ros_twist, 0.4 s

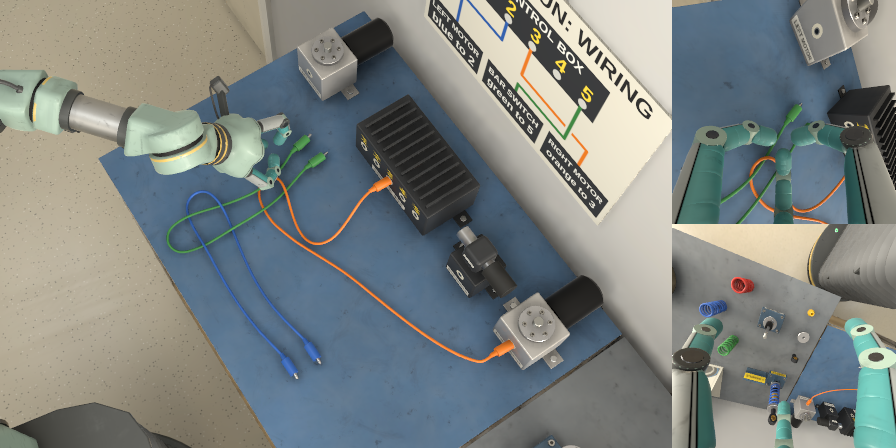R 450 -285 283, 0 0 -100, 0 100 0, 142, tips 0 -82 147, 71 41 147, -71 41 147. L 554 438 43, 59 14 -79, 77 18 61, 18, tips 0 17 133, 15 -9 132, -14 -9 133. Base. Camera 403 -162 1256, 14 34 -93, 92 -39 0

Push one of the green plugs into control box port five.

right_twist: {linear: {x: 0.000, y: 0.000, z: 0.000}, angular: {x: 0.00, y: 0.00, z: 0.00}}
right_gripper: {position: 0.142}
right_thumb: {thumb_x: 0.000, thumb_y: 0.000, thumb_z: 0.000}
right_index: {index_x: 0.000, index_y: 0.000, index_z: 0.000}
right_middle: {middle_x: 0.000, middle_y: 0.000, middle_z: 0.000}
left_twist: {linear: {x: 0.002, y: -0.004, z: 0.000}, angular: {x: 0.00, y: 0.00, z: 0.00}}
left_gripper: {position: 0.018}
left_thumb: {thumb_x: 0.000, thumb_y: 0.000, thumb_z: 0.000}
left_index: {index_x: 0.000, index_y: 0.000, index_z: 0.000}
left_middle: {middle_x: 0.000, middle_y: 0.000, middle_z: 0.000}
cmd_vel: {linear: {x: 0.000, y: 0.000}, angular: {z: 0.000}}
